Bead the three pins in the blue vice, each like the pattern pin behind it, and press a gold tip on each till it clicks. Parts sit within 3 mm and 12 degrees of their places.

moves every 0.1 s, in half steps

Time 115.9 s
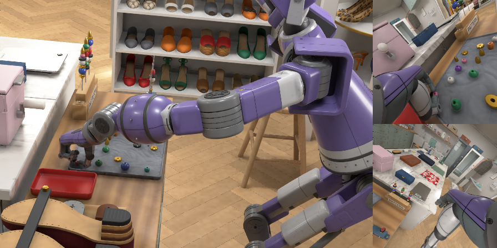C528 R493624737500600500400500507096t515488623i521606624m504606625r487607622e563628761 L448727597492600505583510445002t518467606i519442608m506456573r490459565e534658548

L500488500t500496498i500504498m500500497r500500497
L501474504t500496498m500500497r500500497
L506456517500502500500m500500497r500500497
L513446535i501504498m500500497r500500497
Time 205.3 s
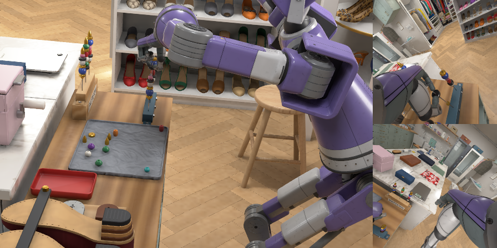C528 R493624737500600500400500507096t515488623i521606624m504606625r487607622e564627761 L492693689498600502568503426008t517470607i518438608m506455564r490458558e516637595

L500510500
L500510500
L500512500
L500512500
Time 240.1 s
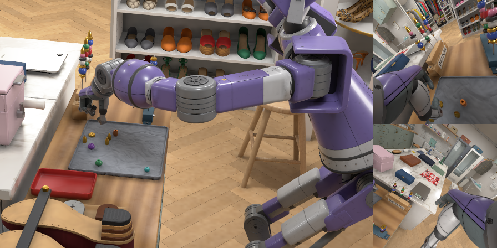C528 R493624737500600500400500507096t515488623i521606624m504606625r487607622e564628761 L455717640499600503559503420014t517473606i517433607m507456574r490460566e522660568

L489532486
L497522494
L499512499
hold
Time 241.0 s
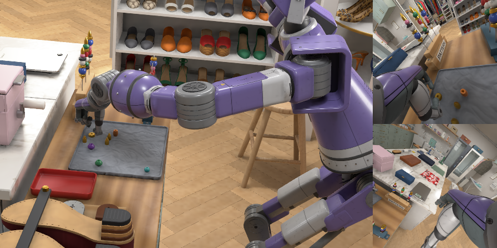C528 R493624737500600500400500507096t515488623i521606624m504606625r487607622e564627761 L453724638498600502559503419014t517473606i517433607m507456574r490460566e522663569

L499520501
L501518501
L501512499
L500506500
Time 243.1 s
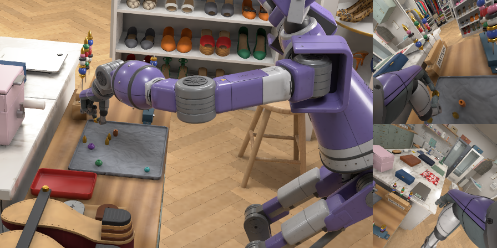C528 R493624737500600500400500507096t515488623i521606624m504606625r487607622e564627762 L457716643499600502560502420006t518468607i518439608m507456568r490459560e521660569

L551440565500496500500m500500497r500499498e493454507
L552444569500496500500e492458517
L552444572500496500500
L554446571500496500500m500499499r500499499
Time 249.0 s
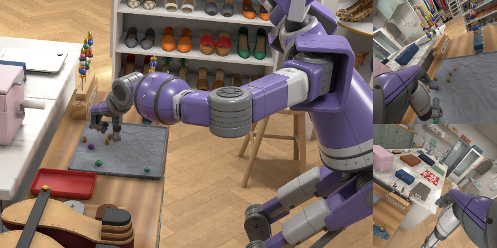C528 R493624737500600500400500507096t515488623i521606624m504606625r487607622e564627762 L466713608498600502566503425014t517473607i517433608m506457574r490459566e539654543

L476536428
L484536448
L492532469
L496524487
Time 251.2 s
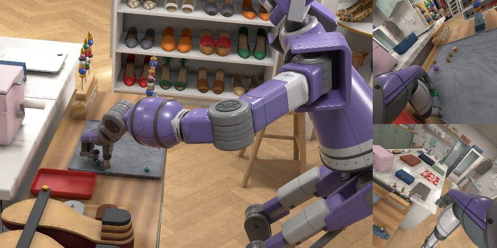C528 R493624737500600500400500507096t515488623i521606624m504606625r487607622e564627762 L463727598498600502566503425006t518469607i518438608m506457574r490459566e540661543

Lt500499500i500505500
Lt500502499i500501499
L500502500t501499498i501502498m500500499r500500499
Lt501497498i501503498m500500497r500500497
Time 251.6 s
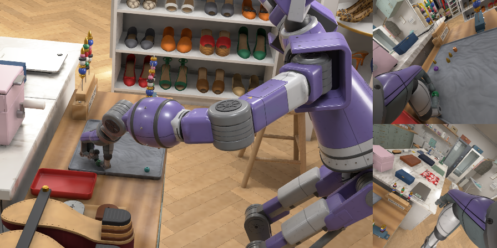C528 R493624737500600500400500507096t515488623i521606624m504606625r487607622e564627762 L463727598498600502566503425006t518470606i518440608m506457573r490459565e540661543

L500494500i500505498
L500482500t500497499m500500497r500500497
L501464510i501505498m500500497r500500497
L508448525t499497498m500500497
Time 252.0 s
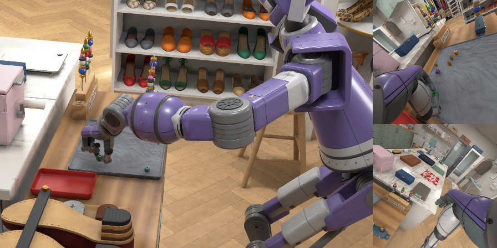C528 R493624737500600500400500507096t515488623i521606624m504606625r487607622e564627762 L463722600498600502566503425006t518469607i518440608m506457569r490459561e540660543

L516442547m500500497r500500497
L524446572e489472508
L528450591m500500497r500499498e480472517
L530454598e472472525
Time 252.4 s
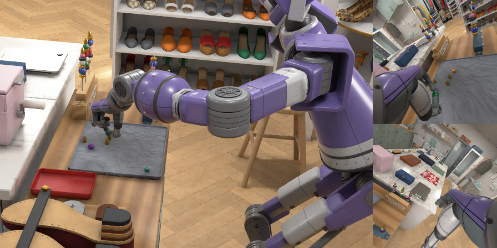C528 R493624737500600500400500507096t515488623i521606624m504606625r487607622e564627762 L468710616498600502566503425005t518469607i518440608m506456566r490459559e538654544

L533458598501498499500
L531456599m500499499r500499499
L531458596
L531458599e463476548
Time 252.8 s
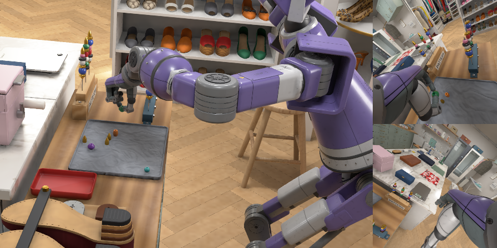C528 R493624737500600500400500507096t515488623i521606624m504606625r487607622e564627762 L475702636498600502567503425006t518469607i518440608m506456564r490458558e531650552

L531458596e465470552
L530458595
L530458595
L531458599500498500500
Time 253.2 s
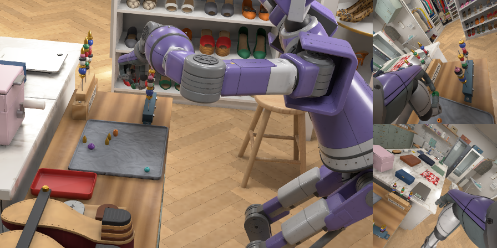C528 R493624737500600500400500507096t515488623i521606624m504606625r487607622e564627762 L481693657498600502567503426006t518469607i518440608m506456564r490458557e523644564

L531458596e470466578
L533458598
L531460593
L528466591
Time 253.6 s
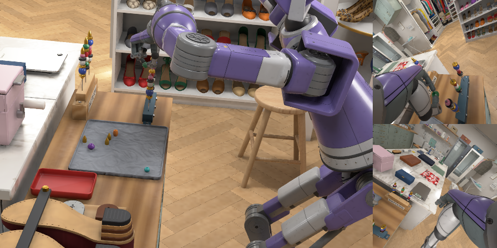C528 R493624737500600500400500507096t515488623i521606624m504606625r487607622e564627762 L488684677498600502567503426006t518469607i518440608m506456564r490458557e518638581

L525476582
L521494566e493490564
L514510542e497494540
L507518521e497506520
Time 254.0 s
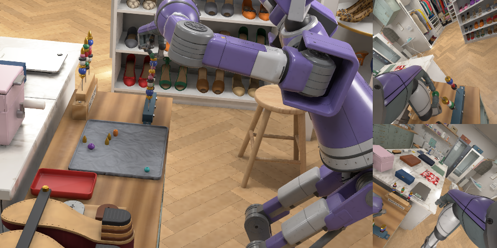C528 R493624737500600500400500507096t515488623i521606624m504606625r487607622e564627762 L492683689498600502567502426006t518469607i518440608m506456564r490458557e516636594

L500516506e497512506
L500510500e499508501
Le500500500
L500502500
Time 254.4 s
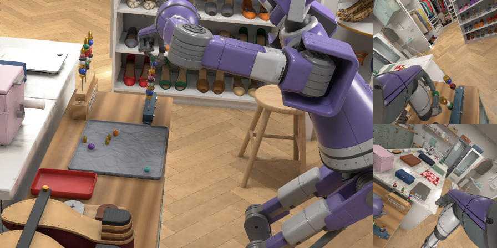C528 R493624737500600500400500507096t515488623i521606624m504606625r487607622e564627762 L492685690498600502567503426006t518469607i518440608m506456564r490458557e516637595

hold
hold
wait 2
L500502500
L500506500
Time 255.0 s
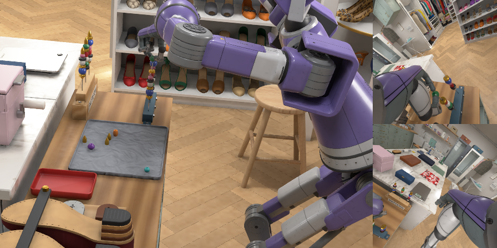C528 R493624737500600500400500507096t515488623i521606624m504606625r487607622e564627762 L492686690498600502567503426006t518469607i518440608m506456564r490458557e516637595

L500506500
L500506500
L500506500
L500508500
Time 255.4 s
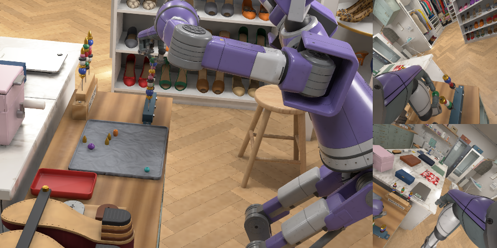C528 R493624737500600500400500507096t515488623i521606624m504606625r487607622e564627762 L492687690498600502567503426006t518469607i518440608m506456564r490458557e516638595

L500508500
L500508500
L500508500
L500508500
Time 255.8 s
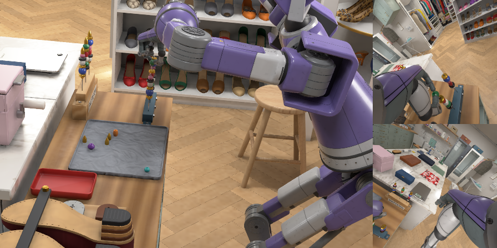C528 R493624737500600500400500507096t515488623i521606624m504606625r487607622e564627762 L492689690498600502567503426006t518469607i518440608m506456564r490458557e516639595

L500510500
L500510500
L500510500
L500508500
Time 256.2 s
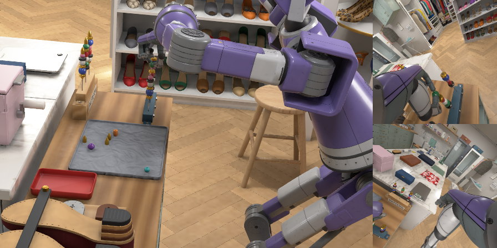C528 R493624737500600500400500507096t515488623i521606624m504606625r487607622e564627762 L492691690498600502567503426006t518469607i518440608m506456564r490458557e515640595

hold
hold
hold
L500498500t499499499i500503499
L499492499t500501500i500501500
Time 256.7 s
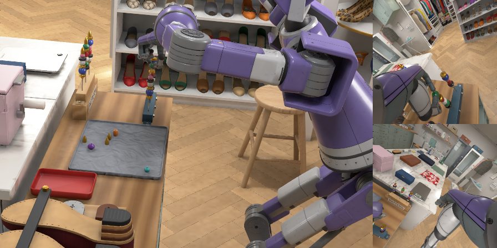C528 R493624737500600500400500507096t515488623i521606624m504606625r487607622e564627762 L492691690498600502567503426006t518469607i518440609m506456564r490458557e515640595

L496478493i500499500
L490468479t500502500i500498500
L476476451t500504500i500494500m500501502r500501502
L465496425i499494500m500501506r500501505e508502432
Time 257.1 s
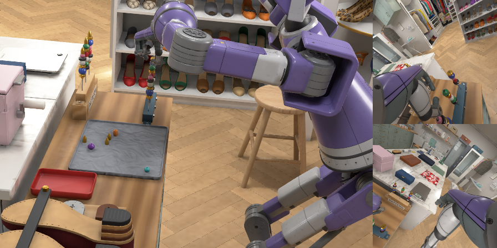C528 R493624737500600500400500507096t515488623i521606624m504606625r487607622e564627762 L488686683498600502567503426011t518472607i518436608m506456565r490458559e516638590

L459520411i499496499m500500506r500501505e513514422
L458538412m500500506r500501505e514526426
L459552417t500499499m500500504r500501504e517530432
L460560418499502499500m500500503
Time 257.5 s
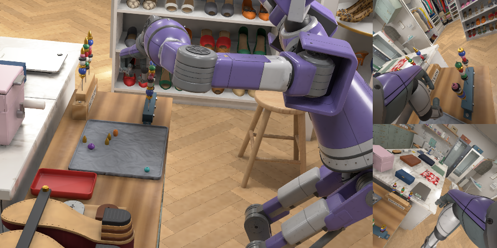C528 R493623737500600500400500507096t515488623i521606624m504606625r487607622e564627762 L479694664498600502567503426013t518473607i517433608m506457573r490460565e519643575

L462560419m500500502
L463566421
L462564419
L463562421
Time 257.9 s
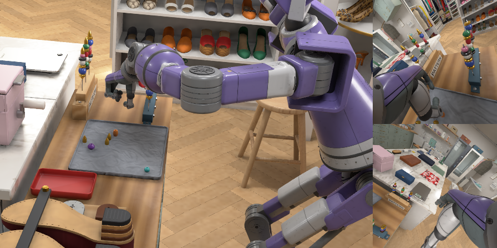C528 R493624737500600500400500507096t515488623i521606624m504606625r487607622e564627762 L472708647499600502566502425012t518473606i517433608m506457574r490460566e523651564

L466560429500502500500
L472556441e513524479
L480548460e510514484
L487538476
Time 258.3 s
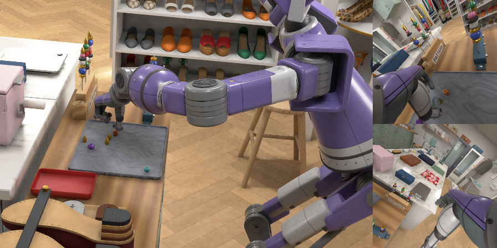C528 R493624737500600500400500507096t515488623i521606624m504606625r487607622e564627762 L466719636499600502566502425012t518473606i517433608m506457574r490460566e527656559

L496526490
L500516497
hold
hold
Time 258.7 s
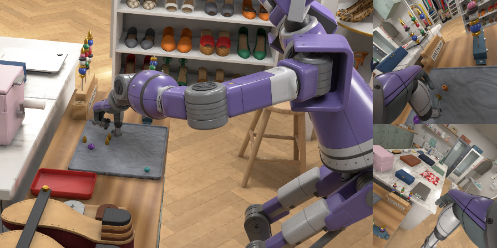C528 R493624737500600500400500507096t515488623i521606624m504606625r487607622e564627762 L466722635499600502566502425012t518473606i517433608m506457574r490460566e527658558

hold
L499508501t500499500
L497516503t500497499i501503499m500500499r500500499
L499522501t499498500i500502500m500500501r500500501
L499520499t500499500i500501500m500499500
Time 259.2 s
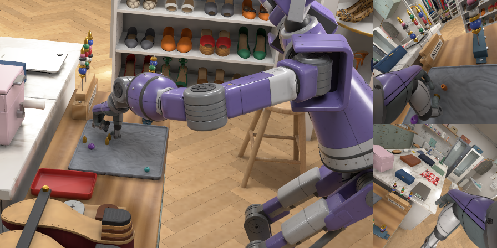C528 R493624737500600500400500507096t515488623i521606624m504606625r487607622e564627762 L466725636499600502566502425009t518471606i518435607m506457574r490460565e527660559

L499518499501500501500t500498499i500502499m500500498r500500499
L500512500t500501500i500501500m500499500r499500500
Lt500499500i500502500m500500499r500500499
L500502500t500500501i500501501m500500502r500500501
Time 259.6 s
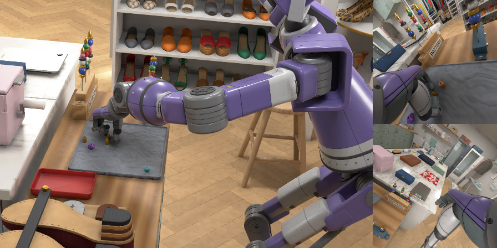C528 R493624737500600500400500507096t515488623i521606624m504606625r487607622e564627762 L465728635498600503566503425008t518470606i518437607m506456573r490460566e527661559

Lt500499500i500501500m500500501r501500500
Lt500500501r500500501
Lt500498500i500503500
Lt500496500i501505500
Lt500496500
Lt500497500i501505500
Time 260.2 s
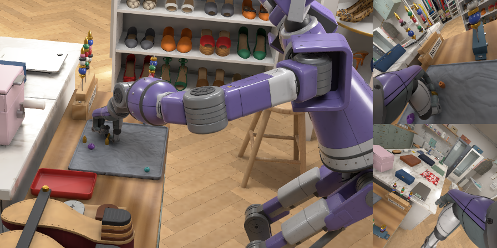C528 R493624737500600500400500507096t515488623i521606624m504606625r487607622e564627762 L465728635498600503566503425003t518466606i519441608m506456574r490460566e527661559

Lt500498500i500505500
Lt500500499i500502499
Lt501494496i501506496m500500498r500500497
Lt502488492i503511492m500500497
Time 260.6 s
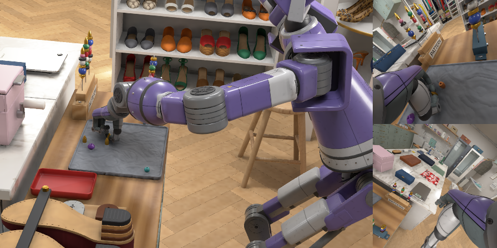C528 R493624737500600500400500507096t515488623i521606624m504606625r487607622e564627762 L465728635498600503566503425001t517466606i519443607m506456574r490460566e527661559

L500498500t502487492i503512492m500500497r500500497
L500488500t501487494i500513493m500500497r500500497
L500472503t501490496i497510495m500500497r500500497
L506454514t500494497i501507497m500500497r500500497
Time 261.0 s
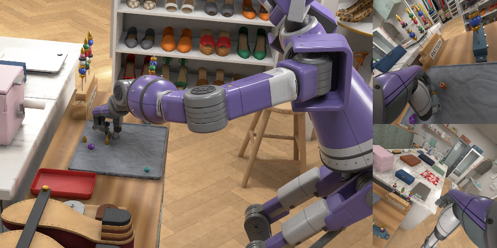C528 R493624737500600500400500507096t515488623i521606624m504606625r487607622e564627762 L465725636498600502566503425000t518465606i518443608m506456569r490460561e527660559

L513442530m500500497r500500497
L520438551m500500497e484466521
L525440568m500500497r500499497e479464533
L531442579
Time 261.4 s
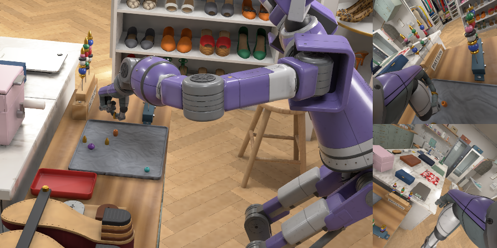C528 R493624737500600500400500507096t515488623i521606624m504606625r487607622e564627762 L469713645498600503566503425001t518465606i518443608m506456566r490459558e524654562

L533448581m500499497
L530448578t501493497i502507496r500499499
L531446579500498500500
L531450579i501507496r500498499e480464559
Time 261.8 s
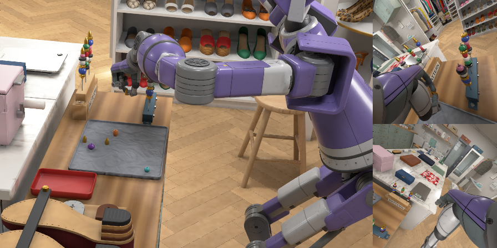C528 R493624737500600500400500507096t515488623i521606624m504606625r487607622e564627762 L476701662498600502566503425001t518465606i519443608m507455563r490458556e520649572

L531448582t500494497
L530448581
L531450579
L533450581499500501500
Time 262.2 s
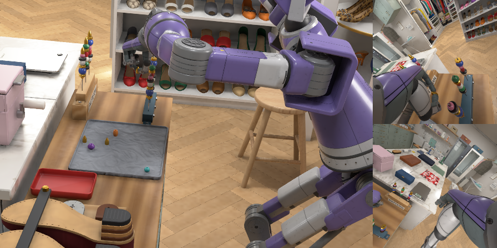C528 R493624737500600500400500507096t515488623i521606624m504606625r487607622e564627762 L482690679498600502567503426001t518465606i518443608m507455563r490457556e516642586

Re500502500 L533454583e496466578
L533466586500498500500e500468582
L534480585
L530496572
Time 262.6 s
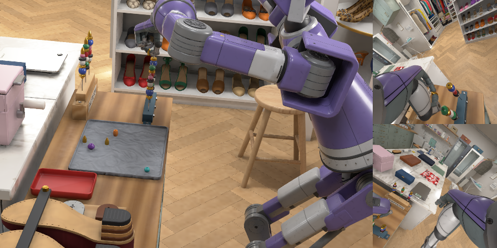C528 R493624737500600500400500507096t515488623i521606624m504606625r487607622e564627762 L489683697498600501567502426001t518465606i518443608m507455563r490457556e516636603

L523506557
L511516531
L504518513
L500514503
